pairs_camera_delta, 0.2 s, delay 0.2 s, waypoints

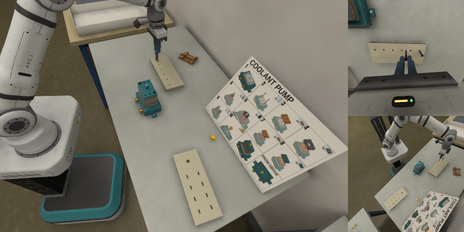R -81 -326 886, -5 56 83, -50 -73 46, 8. Base. Camera 693, 5 -56 -83

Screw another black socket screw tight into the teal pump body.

position x=-17 y=+54 z=-98 rotation rx=+2.1 ry=-24.7 rz=-36.8 grip=-8 | base forward=+0 left=+0 turn_left=+0.0
